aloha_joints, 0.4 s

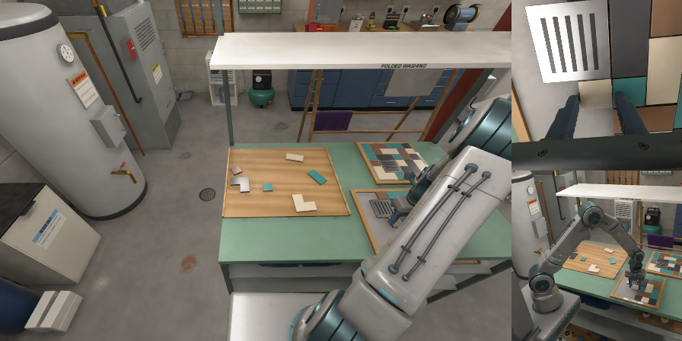R joints 45 40 1 106 -1 34 -46, 419 -349 31, 0 0 -100, 5 -100 0, 44. Torso joints 545. Base. Camera 4 151 717, 69 1 -72, 2 -100 0
[0.780, 0.697, 0.013, 1.847, -0.020, 0.599, -0.799, 0.40, 0.545, 0.000, 0.000, 0.000]

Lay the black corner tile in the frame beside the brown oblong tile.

[0.756, 0.635, 0.030, 1.879, -0.035, 0.630, -0.813, 0.70, 0.545, 0.000, 0.000, 0.000]
